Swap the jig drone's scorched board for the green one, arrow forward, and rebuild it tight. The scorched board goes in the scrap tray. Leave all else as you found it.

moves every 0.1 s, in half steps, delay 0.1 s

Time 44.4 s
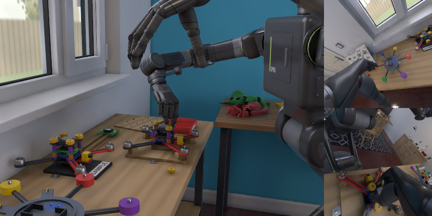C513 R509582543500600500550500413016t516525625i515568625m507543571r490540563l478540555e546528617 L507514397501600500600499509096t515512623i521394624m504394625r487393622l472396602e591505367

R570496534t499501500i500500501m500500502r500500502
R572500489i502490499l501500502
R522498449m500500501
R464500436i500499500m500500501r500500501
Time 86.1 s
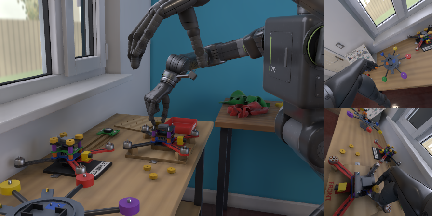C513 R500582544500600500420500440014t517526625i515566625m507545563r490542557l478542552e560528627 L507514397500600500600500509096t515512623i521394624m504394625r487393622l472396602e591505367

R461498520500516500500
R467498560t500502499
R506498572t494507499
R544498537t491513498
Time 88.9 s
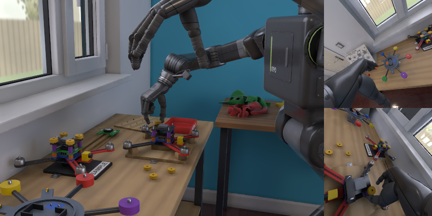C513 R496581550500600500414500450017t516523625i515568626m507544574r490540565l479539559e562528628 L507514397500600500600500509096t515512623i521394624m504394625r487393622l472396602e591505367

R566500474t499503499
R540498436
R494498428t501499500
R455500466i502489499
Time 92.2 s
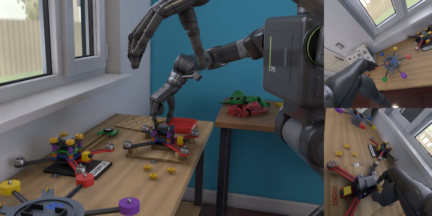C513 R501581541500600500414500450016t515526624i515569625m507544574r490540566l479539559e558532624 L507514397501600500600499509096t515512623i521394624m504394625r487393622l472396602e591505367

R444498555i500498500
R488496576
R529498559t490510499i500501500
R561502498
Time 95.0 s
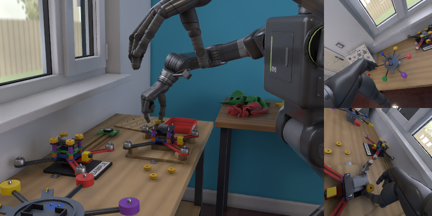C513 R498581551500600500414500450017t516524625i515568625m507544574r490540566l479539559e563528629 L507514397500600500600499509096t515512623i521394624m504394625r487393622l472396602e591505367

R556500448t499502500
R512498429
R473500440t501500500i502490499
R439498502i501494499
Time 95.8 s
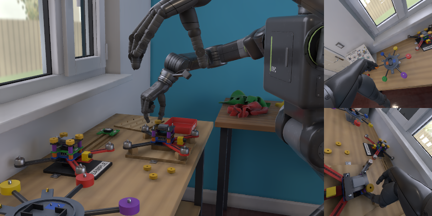C513 R497581550500600500414500450018t516523625i515568626m507544574r490540566l479539559e561530627 L507514397500600500600500509096t515512623i521394624m504394625r487393622l472396602e591505367

R556498448t500501500e489508493
R510498428
R470500443i502489499
R437498503
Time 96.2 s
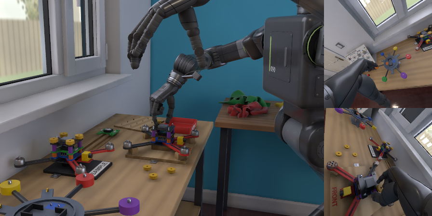C513 R503581542500600500414500450016t515525624i515570626m507544574r490540566l479539559e561531627 L507514397501600500600499509096t515512623i521394624m504394625r487393622l472396602e591505367

R440498552i500499500
R459498558
R475498537t490510499
Rt497506499
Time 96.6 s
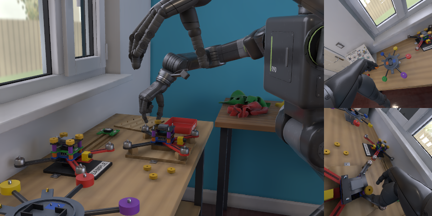C513 R493581549500600500414500449017t515524625i515568626m507544574r490540566l479539559e559530626 L508514397500600500600500509096t515512623i521394624m504394625r487393622l472396602e591505367

hold
Rt501500500
Rt501499500
R506498503
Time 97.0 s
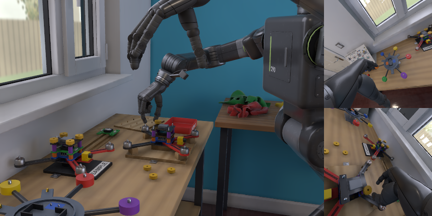C513 R493581549500600500414500449015t515526624i515568626m507544574r490540566l479539559e559530626 L507514397501600500600499509096t515512623i521394624m504394625r487393622l472396602e591505367

R529498518
R556498526
R569498493
R557498447
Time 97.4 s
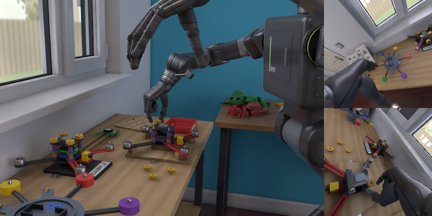C513 R502581551500600500414500450016t515525624i515568626m507544574r490540566l479539559e565528630 L507514397501600500600499509096t515512623i521394624m504394625r487393622l472396602e591505367

R509500431
R474502441i502489498
R465496490i501495499
R488494527i500499500
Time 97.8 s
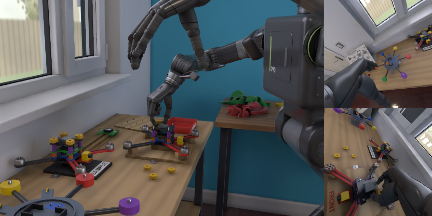C513 R500581541500600500414500449015t515525624i515568625m507544574r490540566l479539559e557533624 L507514396501600500600499509096t515512623i521394624m504394625r487393622l472396602e591505367

R505496536
Rt499501500
hold
hold
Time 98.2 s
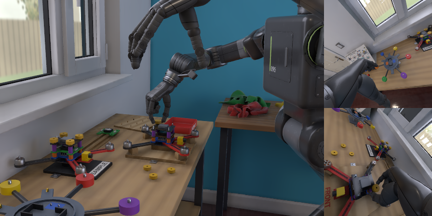C513 R500581546500600500414500449015t515525624i515568625m507544574r490540566l479539559e561531627 L507514397500600500600500509096t515512623i521394624m504394625r487393622l472396602e591505367

hold
hold
hold
R498498501
hold
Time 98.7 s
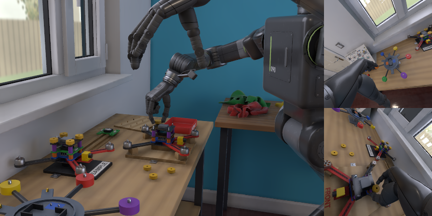C513 R500581546500600500414500449015t515526624i515568625m507544574r490540566l479539559e560531626 L507514397501600500600499509096t515512623i521394624m504394625r487393622l472396602e591505367

hold
hold
Rt500505500i500495500
hold
Rt500505500i500494500
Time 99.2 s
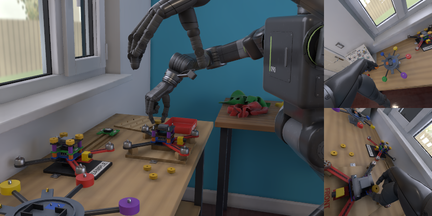C513 R500581546500600500414500449011t515528625i515565626m507544574r490540566l479539559e560531626 L507514397501600500600499509096t515512623i521394624m504394625r487393622l472396602e591505367

Rt500499500
Rt500506498i501494498
Rt501512496i502489496m500500497r500500497l500501498
Rt502518495i503485495l501500497
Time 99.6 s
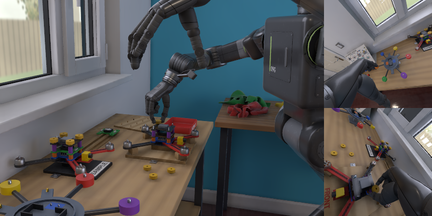C513 R500581546500600500414500449010t515528624i515563625m507544574r490540565l479539559e560531626 L507514397501600500600499509096t515512623i521394624m504394625r487393622l472396602e591505367

Rm500500497r500500497l501501497
R501498502500492500500m500500497r500500497l501501498
R500498500498476501500t501515496m500500497r500500497l500500498
R500496500499462503500m500500497r500500497l500500498
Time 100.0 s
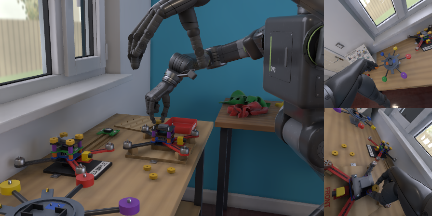C513 R500581546500600500417500444008t515530624i516563625m507544569r490540561l479540555e561530627 L507514397501600500600499509096t515512623i521394624m504394625r487393622l472396602e591505367

R500494500501458502500
R501494502500458500500t502516495m500500497r500501497l500501498
R501494502500458500500
R501494502500456500500m500500497l500501498e493488499
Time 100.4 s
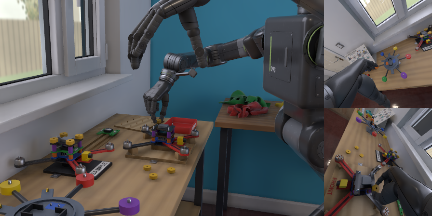C513 R500580546500600500437500423008t515530624i516563626m507544565r490541558l479541553e561528627 L507514397501600500600499509096t515512623i521394624m504394625r487393622l472396602e591505367

R500494500500456500500
R500488500500466500500t503515496m500501498r499501499l500501499
R500476500500482500500
R498470488500492500500
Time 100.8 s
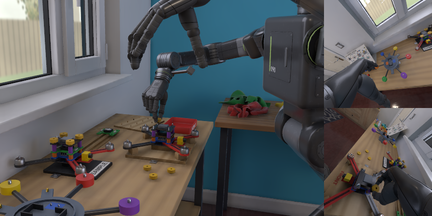C513 R500578546500600500455500411009t515530624i516563626m507545563r490542557l478542551e559527627 L507514397501600500600499509096t515512623i521394624m504394625r487393622l472396602e591505367

R490474466500496500500i501485495r500502499
R482484436500494500500
R472492410500492500500
R467502392500490500500
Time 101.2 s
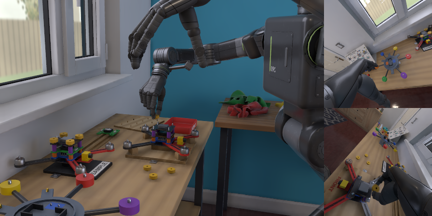C513 R496574534500600500460500408009t516530624i515563625m507545563r490543556l478542551e550529620 L507514397500600500600499509096t515512623i521394624m504394625r487393622l472396602e591505367

R465512384500490500500e418524411
R465524382500490500500e424522405
R466534384500490500500
R470548395499490503500
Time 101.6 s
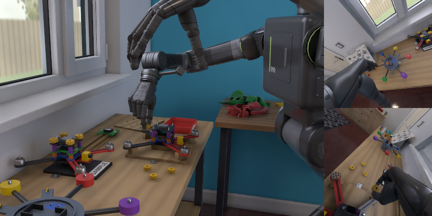C513 R489579511501600500467501406009t516530624i515563625m507545563r490543556l478542551e534534601 L507514397501600500600499509096t515512623i521394624m504394625r487393622l472396602e591505367

R476564413499490503500
R483576438499490503500
R490580462498492501500
R496572484498494501500
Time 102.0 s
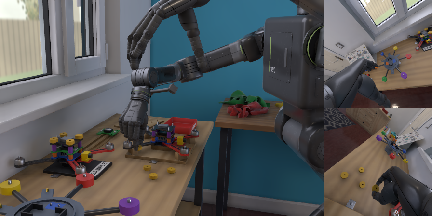C513 R485591497500600500473500404009t516530624i515563625m507545563r490543556l478542551e530540588 L507514396501600500600499509096t515512623i521394624m504394625r487393622l472396602e591505367

R500558496
R501542502
R501526502
R502514503t500515495
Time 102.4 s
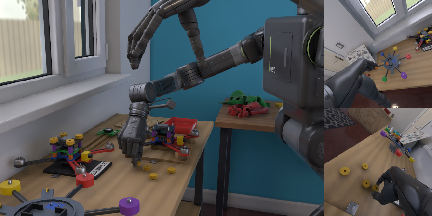C513 R485602496500600500474500403009t516530624i515563625m507545563r490543556l478542551e531546584 L507514397501600500600499509096t515512623i521394624m504394625r487393622l472396602e591505367

R501506502
hold
R501500502
hold
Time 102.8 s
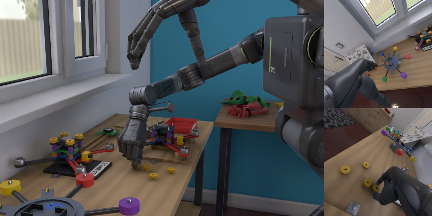C513 R485603496500600500474500403009t515530624i515563625m507545563r490543556l478542551e531547584 L507514396501600500600499509096t515512623i521394624m504394625r487393622l472396602e591505367

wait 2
R501498502500498500500t501511497i502489496
R501498502500496500500t500504499i500496499
R501498502500498500500t500499500i500501500
R501496502t500499500i500501500
R501478502500502500500t500498500i500502500
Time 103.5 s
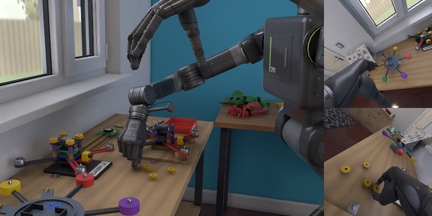C513 R485603496500600500476500403011t515528624i515564625m507545563r490543556l478542551e531547584 L507514396501600500600499509096t515512623i521394624m504394625r487393622l472396602e591505367

R501458502t500498500i500502500e492476509
R501450502t500495500i500506500m500500502r500499501l500499501
R504458502t500495500i500507500m500499505r500499502l500500503
R503474501t500496500m500498507r500498506l500499504
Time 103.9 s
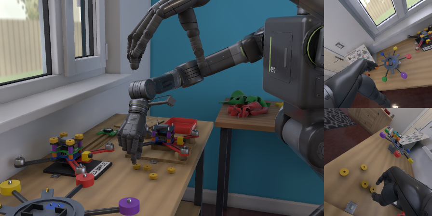C513 R484597496500600500475500403015t515526624i515567625m507545563r490543556l478542551e530543585 L507514397501600500600499509096t515512623i521394624m504394625r487393622l472396602e591505367

R501488502m499499507r500499504
Rm499500506r500497504l501498504
Rr500498504
Rl501499503
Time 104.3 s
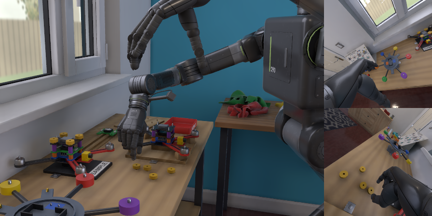C513 R485594496500600500475500403021t515522624i515573625m506543573r490540562l478540557e530542585 L507514397501600500600499509096t515512623i521394624m504394625r487393622l472396602e591505367

Rm500500501
Rr500501501
R504498502r500501501l500500501
Rr500501501
hold
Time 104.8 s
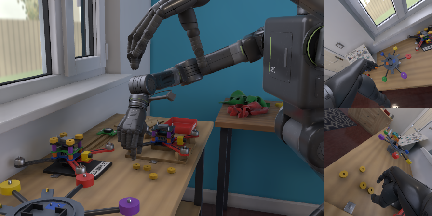C513 R485594496500600500475500403021t515522624i515573625m506543574r490540565l479539559e530542585 L507514397501600500600499509096t515512623i521394624m504394625r487393622l472396602e591505367

hold
Rt500498500i499501500
Rt500492502i499509502
Rt500480502i499521501
Rt500473499i500527498
Rt501476497i501522496
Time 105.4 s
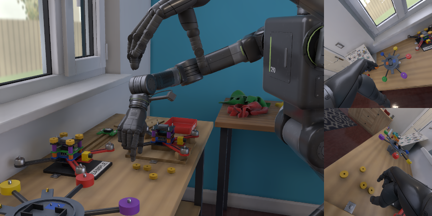C513 R485594496500600500475500403044t515507626i514589627m506543574r490540566l479539560e530542585 L507514397501600500600499509096t515512623i521394624m504394625r487393622l472396602e591505367

hold
hold
Ri500501500
hold
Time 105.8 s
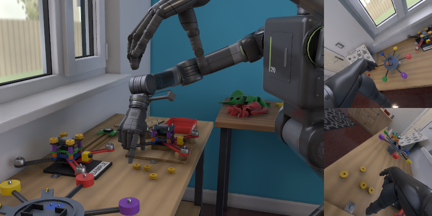C513 R485594496500600500475500403071t515488623i515606623m506543574r490540566l479539560e530542585 L507514397501600500600499509096t515512623i521394624m504394625r487393622l472396602e591505367

hold
R502486503t500502501i500497501
R503474505t500508501i500492502
R504456511t500512501i500489501
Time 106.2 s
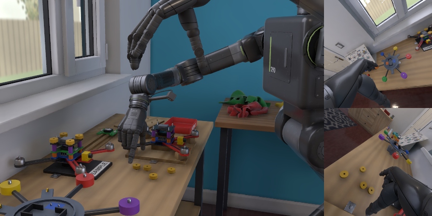C513 R485593496500600500475500403070t515489623i515604624m506543574r490540566l479539560e529541586 L507514396501600500600499509096t515512623i521394624m504394625r487393622l472396602e591505367

R511448519t500513501i500487500
R518442536i500488493
R526444554i500488485
R533452571t500501497i501489484
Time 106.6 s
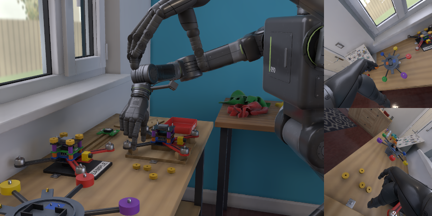C513 R487583501500600500475500403045t516504626i515585621m506543574r490540566l479539560e531537593 L507514396501600500600499509096t515512623i521394624m504394625r487393622l472396602e591505367

R539460581t500505493i501490490
R540468587t500510485i501497496
R539474586t500510484i500497499e550474575
R538482584t500510489i500498500
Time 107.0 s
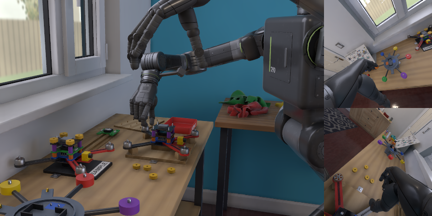C513 R494576517499600500475500403031t516513614i516575607m506543574r490540566l479539560e540533609 L507514397501600500600499509096t515512623i521394624m504394625r487393622l472396602e591505367

R538490580t499498502
R535502574t500501502i501494499m500500499r500500499l500500499
R529510564t500502498i500499500m500500501r500500501l501500500
R523524549t501502495i500501500m500500501r500500501
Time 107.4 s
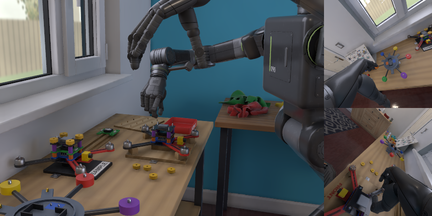C513 R501575532500600500475500403026t516516611i517570607m506543574r490540565l478539559e551529620 L507514397501600500600499509096t515512623i521394624m504394625r487393622l472396602e591505367

R516534532
R508538518t501503499
R504538507t500504499i500497499m500500499r500500499l500500499
R501530502t500501500i500500501r500500499l499500500
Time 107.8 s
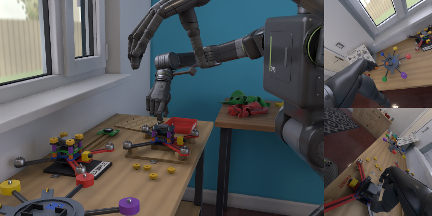C513 R504581538500600500475500403023t517519606i517572607m506543575r490540566l479539560e555531623 L507514397501600500600499509096t515512623i521394624m504394625r487393622l472396602e591505367

R500524500t499500500i500499500
R500514500t500501500i500502500r500500501
R500508500t500501500i500501500m500500501l501500500
R501504502
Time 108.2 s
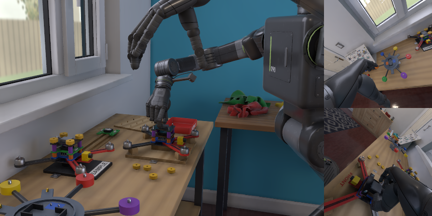C513 R504586538500600500475500403021t516521606i517572607m506543574r490540566l478539560e555532622 L507514397501600500600499509096t515512623i521394624m504394625r487393622l472396602e591505367

hold
hold
hold
Rt501505500i501495500
hold
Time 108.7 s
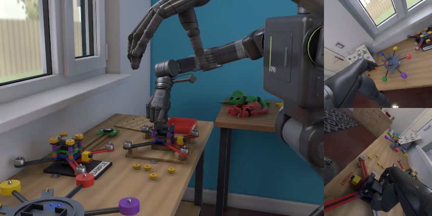C513 R504586538500600500475500403021t516522606i517572608m506543575r490540566l479539560e555532623 L507514397501600500600499509096t515512623i521394624m504394625r487393622l472396602e591505367

Ri501495500
Ri500495500
Rt500501500i500495500
Rt500502500i499500500
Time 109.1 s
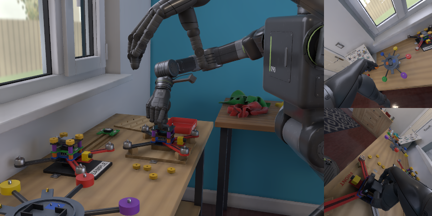C513 R504586538500600500475500403013t517527606i517566608m506543575r490540566l479539560e555532623 L507514397501600500600499509096t515512623i521394624m504394625r487393622l472396602e591505367

Rt500503500
Rt500501500i501497499m500500499r500500499
Rt500503498i501493497m500500497r500500497l500500498
Rt501505497i502490496
Rt501506497m500500497r500500497l501500497
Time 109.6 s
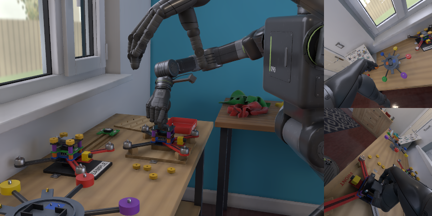C513 R504586538500600500475500403011t517528606i518565608m506543573r490540564l479539558e555532623 L507514397501600500600499509096t515512623i521394624m504394625r487393622l472396602e591505367

Rt501507498m500500497r500500497
Rm500500497r500500497l501500498
Rm500500497r500500497l500500498
Ri501491496m500500497r500500497l500500498
R501498502
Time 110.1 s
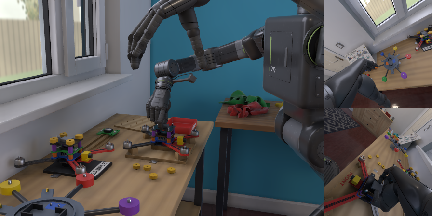C513 R504586538500600500475500403011t517528606i518565608m506544568r490540560l479539555e555532622 L507514397501600500600499509096t515512623i521394624m504394625r487393622l472396602e591505367

R501486502m500500497r500501497l500501498
R500470500
R500454496
R500446484m500501498r499501499l500501499
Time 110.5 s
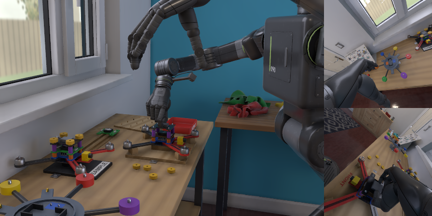C513 R504583538500600500475500403011t518528607i517565608m506544565r491541557l479540552e555531623 L507514397501600500600499509096t515512623i521394624m504394625r487393622l472396602e591505367

R496450456e465490479
R491464423e442500455
R486484391t500507497r500502499l500501499
R483500372
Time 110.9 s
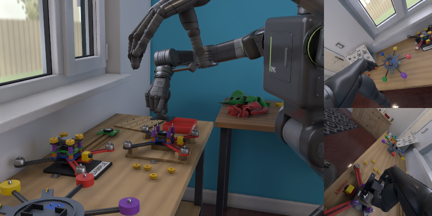C513 R503575530500600500475500403011t518528607i517565608m506545563r490541557l478541552e548530618 L507514397501600500600499509096t515512623i521394624m504394625r487393622l472396602e591505367

R482510363
R483514365
R483516365
R485518364e448514380
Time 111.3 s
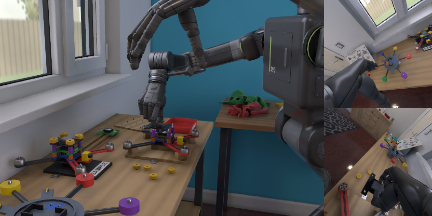C513 R499577500501600500475501403011t518528607i517565608m506545563r490543556l478542551e530537592 L507514396501600500600499509096t515512623i521394624m504394625r487393622l472396602e591505367

R484520366
R484528371
R486548386
R488568401
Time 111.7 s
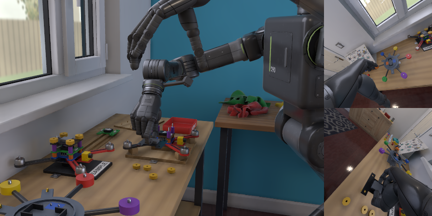C513 R496582473501600501475501403011t518528607i517565608m506545563r490543556l478542551e524539568 L507514396501600500600499509096t515512623i521394624m504394625r487393622l472396602e591505367

R492582433
R494586462
R497578486
R498564497
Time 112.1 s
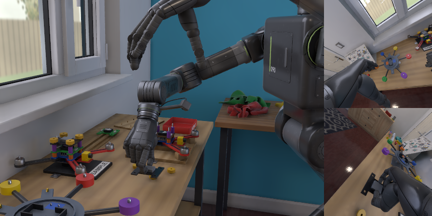C513 R494598460501600501475501403011t518528607i517565608m506545563r490543556l478542551e527547556 L507514396501600500600499509096t515512623i521394624m504394625r487393622l472396602e591505367

R501542502e508514493
R502526503
R501512502
R501506502
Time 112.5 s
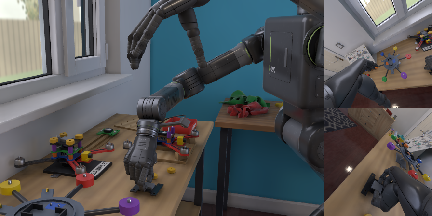C513 R494606460500600500475500403011t518528607i517565608m506545563r490543556l478542551e528549555 L507514397501600500600499509096t515512623i521394624m504394625r487393622l472396602e591505367

hold
hold
Rt499505498i501493498
R501498502500498500500t500502499i501498499
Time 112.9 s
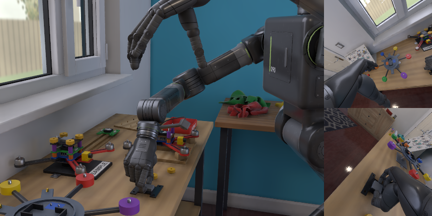C513 R494607460500600500475500403011t518528607i517565608m506545563r490543556l478542551e528549555 L507514397501600500600499509096t515512623i521394624m504394625r487393622l472396602e591505367

Rt500499500i500501500
R501496502498502501500t500498500
R501482502t500497500i500502500
R502466503t500497500i500502500
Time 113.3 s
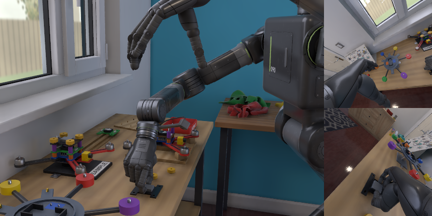C513 R494607460500600500475500403014t518527607i517566608m506545563r490543556l478542551e528549555 L507514396501600500600499509096t515512623i521394624m504394625r487393622l472396602e591505367

R501448502t499495500i499506500m500500502r500499501l500499501
R501442502i499506499m500499506r500499502
R501448502t499497500m500498507r500498506l501498505
R501466502m500499507r500499504l501499503
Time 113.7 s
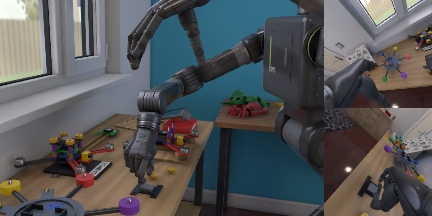C513 R494599460500600499475499403021t517522607i517572608m506544566r490542557l478541552e526546557 L507514397501600500600499509096t515512623i521394624m504394625r487393622l472396602e591505367

R503484501m500500505l501499505
R501492502r500498503l500499504
Rm500501502r500498503l500499504
Rr500499503l500500502
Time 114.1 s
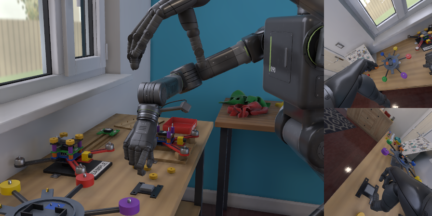C513 R494594460500600499475499403022t517521607i517573607m506543573r490540563l478539558e525544557 L507514396501600500600499509096t515512623i521394624m504394625r487393622l472396602e591505367

hold
Rt500500501i500501502m500500501
Rt501495508i500507510m499500511
Rt501484516i502520517m499512533r500500501
Rt501474515i504527513m499541546r500501501
